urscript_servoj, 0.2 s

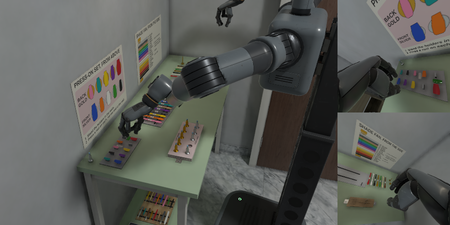R joints 76 133 -78 121 -83 50 -155, 437 -423 353, 0 0 -100, 97 -25 0, 22, tips 17 28 124, 25 66 125, 6 66 124, -13 40 66. L joints 60 82 -96 120 28 -75 127, 536 364 120, 8 9 -99, -62 -78 -12, 22, tips 17 -28 124, 25 -66 125, 6 -66 124, -13 -40 67. Torso joints 739. Base. Camera -5 1107 790, 38 -75 -54, -89 -45 0
servoj([1.3216, 2.3131, -1.3656, 2.1108, -1.4545, 0.8738, -2.6996]) # right
rq_move(198) # right
set_thumb([0.017, 0.028, 0.124]) # right
set_index([0.025, 0.066, 0.125]) # right
set_middle([0.006, 0.066, 0.124]) # right
set_ring([-0.013, 0.040, 0.066]) # right
servoj([1.0507, 1.4291, -1.6690, 2.0886, 0.4892, -1.3173, 2.2189]) # left
rq_move(197) # left
set_thumb([0.017, -0.028, 0.124]) # left
set_index([0.025, -0.066, 0.125]) # left
set_middle([0.006, -0.066, 0.124]) # left
set_ring([-0.013, -0.040, 0.067]) # left
set_torso([0.739])
set_base([0.000, 0.000, 0.0000])

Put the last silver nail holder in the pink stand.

servoj([1.3215, 2.3122, -1.3658, 2.1098, -1.4537, 0.8744, -2.7004]) # right
rq_move(197) # right
set_thumb([0.017, 0.027, 0.124]) # right
servoj([1.0775, 1.3097, -1.6309, 1.8420, 0.6265, -1.3661, 2.2316]) # left
rq_move(195) # left
set_middle([0.006, -0.067, 0.124]) # left
set_base([0.000, 0.000, -0.0002])
